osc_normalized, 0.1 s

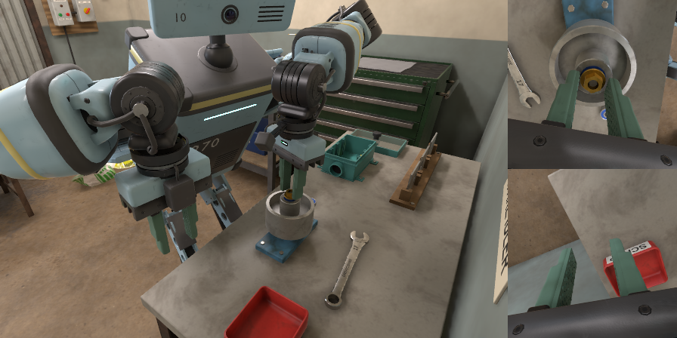R 444 -316 1017, 0 0 -100, 0 100 0, 36. L 445 -65 988, -1 0 -100, -99 14 1, 27. Base. Camera 769 -451 1323, -65 57 -50, 67 74 -1

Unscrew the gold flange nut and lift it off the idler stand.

[0.000, 0.000, 0.000, 0.000, 0.000, 0.000, 0.35, 0.002, 0.000, -0.004, 0.000, -0.001, -0.300, 0.51, 0.000, 0.000, 0.000]
